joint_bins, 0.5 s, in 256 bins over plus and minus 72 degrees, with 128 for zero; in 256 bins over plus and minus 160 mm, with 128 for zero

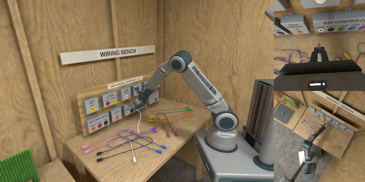R joints 12 33 -28 106 53 14 -42, 571 -350 144, 45 -35 -82, -62 -79 -1, 12. Torso joints 516. Base. Camera 445 765 658, 9 -95 -31, -100 -8 -5

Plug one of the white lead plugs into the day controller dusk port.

139 146 137 111 133 125 126 0 128 128 128 128
